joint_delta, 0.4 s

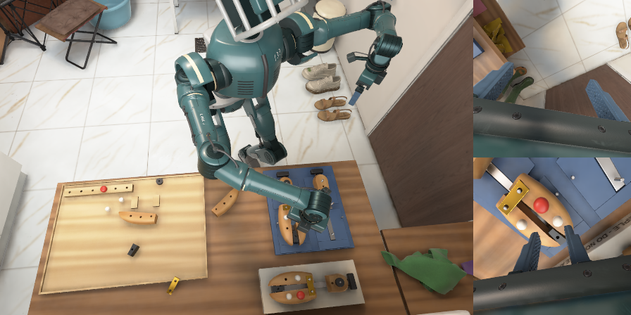R joints 96 18 -101 59 -80 84 -83, 592 -128 863, 0 0 -100, 84 54 0, 37. L joints 109 79 -85 127 -72 107 -107, 317 322 980, -1 0 -100, -39 92 0, 110. Torso joints 295. Base. Camera 666 -434 1756, -39 25 -89, 51 86 2

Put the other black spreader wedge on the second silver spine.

R545699477696497501667513 L500500500500500500500500 B500500500
